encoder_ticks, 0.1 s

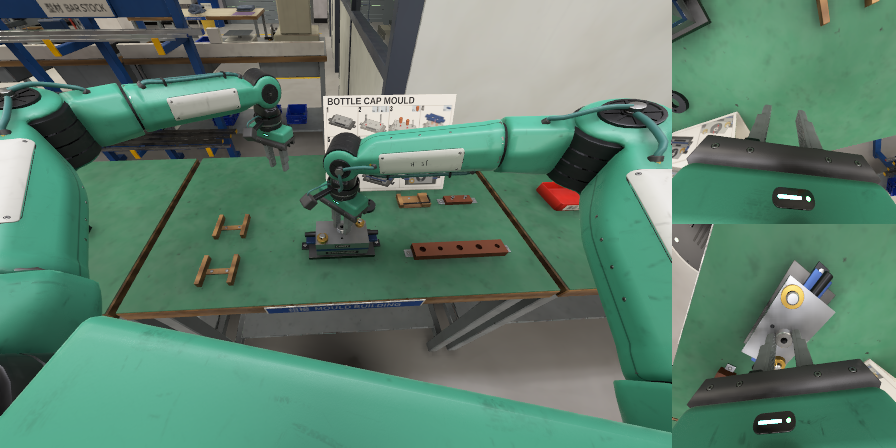R joints 99 10 -103 99 -82 77 -61, 503 65 87, -1 0 -100, 53 85 0, 25. L joints 102 43 -103 85 99 -85 23, 670 286 136, 0 0 -100, 29 96 0, 37. Torso joints 607. Camera 132 15 543, 63 11 -77, 17 -98 0
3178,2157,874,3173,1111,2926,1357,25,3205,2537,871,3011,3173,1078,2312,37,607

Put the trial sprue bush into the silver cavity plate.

3170,2154,869,3171,1103,2920,1350,0,3205,2537,871,3011,3173,1078,2312,37,607
